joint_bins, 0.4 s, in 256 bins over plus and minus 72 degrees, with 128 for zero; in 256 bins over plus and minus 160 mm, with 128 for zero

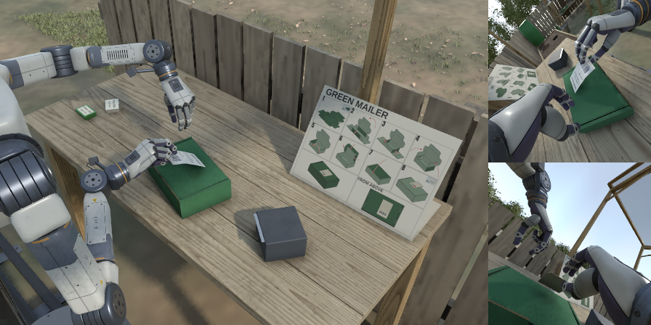R joints 5 19 -60 124 -75 -67 71, 459 -33 156, 86 -4 -50, 50 -2 87, 16, tips 15 31 125, 23 61 125, 6 61 126, -10 40 66, -21 39 60. L joints 70 36 -67 87 98 -72 -45, 562 87 158, 0 0 -100, -2 100 0, 34, tips 15 -22 125, 24 -71 125, 6 -72 126, -10 -40 66, -22 -39 60. Torso joints 699. Base. Camera 28 -958 956, 46 61 -64, 80 -61 -1

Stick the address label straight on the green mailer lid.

130 123 129 120 132 129 129 41 128 128 127 128 128 128 128 128 128 128 128 128 128 128 128 128 128 128 128 128 128 128 91 128 128 128 128 128 128 128 128 128 128 128 128 128 128 128 128 128 128 128
